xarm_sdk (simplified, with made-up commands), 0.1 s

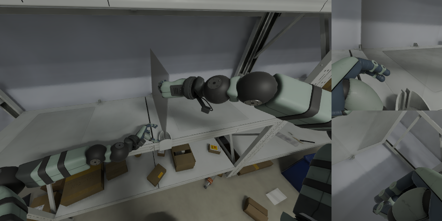R 527 -51 1347, 97 10 -22, -14 98 -15, 0, tips 12 33 104, 18 44 106, 3 43 105, -9 40 101. L 509 2 1097, 20 -82 -54, -98 -11 -19, 70, tips 13 2 104, 20 -81 106, 5 -80 105, -8 -34 55. Base. Head -6 39. Camera 140 -8 1547, 77 -8 -63, -10 -99 0
right.set_servo_cartesian([526.6, -51.1, 1347.1, -146.7, 74.6, -139.6])
right.set_gripper_position(0)
right.move_thumb(12.1, 32.7, 103.8)
right.move_index(18.4, 44.0, 106.1)
right.move_middle(3.5, 42.7, 105.5)
right.move_ring(-9.3, 40.3, 101.3)
left.set_servo_cartesian([508.7, 2.1, 1097.3, -160.2, -55.1, -100.1])
left.set_gripper_position(735)
left.move_thumb(12.6, 1.7, 104.1)
left.move_index(19.6, -80.8, 105.6)
left.move_middle(5.4, -80.3, 105.1)
left.move_ring(-8.3, -33.7, 55.2)
base.move(0.0, 0.0, 0.0)
head.move(-6.0, 39.0)

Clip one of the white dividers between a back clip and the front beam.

right.set_servo_cartesian([525.8, -52.5, 1343.6, -145.6, 74.0, -138.5])
right.move_thumb(11.6, 40.7, 100.3)
right.move_index(17.4, 37.6, 103.6)
right.move_middle(3.5, 41.2, 105.0)
right.move_ring(-9.3, 38.8, 100.7)
left.set_servo_cartesian([508.5, 1.6, 1097.4, -160.2, -55.1, -100.1])
left.set_gripper_position(736)
left.move_thumb(12.6, 2.1, 104.1)
left.move_index(19.6, -81.2, 105.2)
left.move_middle(5.4, -79.8, 105.0)
left.move_ring(-8.3, -33.7, 55.3)
base.move(-0.1, 0.0, 0.0)
head.move(-5.9, 39.0)
